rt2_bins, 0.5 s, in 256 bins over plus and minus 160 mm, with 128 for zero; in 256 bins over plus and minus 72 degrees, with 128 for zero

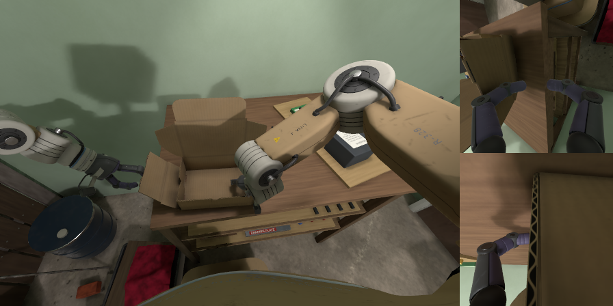R 398 -115 4, 54 -2 -84, 5 100 0, 6, tips 0 -14 129, 0 9 130. L 406 221 58, -4 -58 -81, 5 81 -58, 31, tips 0 24 130, 0 -23 130. Base. Head -9 50. Camera 94 -9 542, 63 -10 -77, -15 -99 0

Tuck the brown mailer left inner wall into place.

0 128 128 128 128 128 128 250 128 128 128 128 128 128 122 42 142 126 128 128 191 128 128 128 128 128 129 128 128 128 128 128
